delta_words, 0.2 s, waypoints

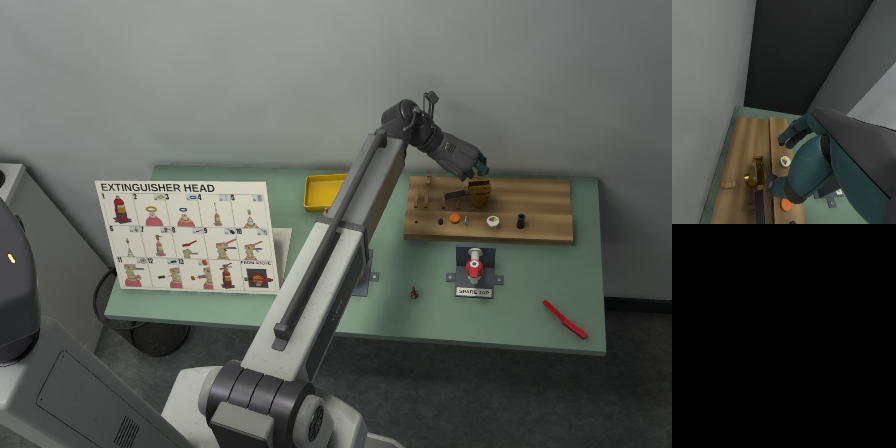R 99 1372 1029, 21 95 25, 83 -4 -56, 48, tips 15 16 122, 24 79 123, 6 78 123, -9 31 78, -18 32 70. Base. Camera 1557, -13 83 54, 99 15 0

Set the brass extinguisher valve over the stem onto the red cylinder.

R right 15 down 38 away 9 tipaway 11 cw 14 tipright 10 open 1t500500500i500500500m500500500r500500499l500500501 B500500500
